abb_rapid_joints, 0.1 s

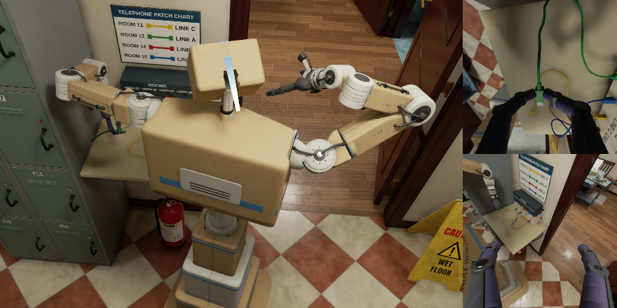R joints 127 49 -38 144 -78 33 -116, 248 -124 587, 48 64 -60, 84 -53 12, 126, tips 0 -74 146, 0 74 147. L joints 83 87 -104 85 -71 14 -81, 239 561 141, -2 -21 -98, 98 19 -6, 8, tips 0 12 145, 0 -13 146. Torso joints 711. Base. Camera -798 -248 1383, 64 18 -74, 32 -95 4
T_ROB_R: MoveAbsJ [127.1,49.2,-38.2,143.8,-77.7,33.3,-116.1], vmax, fine, tool0;
T_ROB_R: g_MoveTo 126.1;
T_ROB_R: Set_thumb [0.0,-74.4,146.1];
T_ROB_R: Set_index [0.0,73.6,146.7];
T_ROB_L: MoveAbsJ [82.7,87.3,-103.6,84.9,-71.0,13.6,-81.1], vmax, fine, tool0;
T_ROB_L: g_MoveTo 8.2;
T_ROB_L: Set_thumb [0.0,12.3,144.8];
T_ROB_L: Set_index [0.0,-12.5,145.9];
Set_torso [710.8];
Set_base [0.0,0.0,0.0];

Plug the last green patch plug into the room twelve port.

T_ROB_R: MoveAbsJ [127.1,49.2,-38.3,143.8,-77.7,33.2,-116.1], vmax, fine, tool0;
T_ROB_L: MoveAbsJ [82.9,88.3,-100.7,89.9,-68.1,11.7,-57.0], vmax, fine, tool0;
T_ROB_L: g_MoveTo 0.0;
T_ROB_L: Set_thumb [0.0,-11.2,131.8];
T_ROB_L: Set_index [0.0,22.0,124.4];
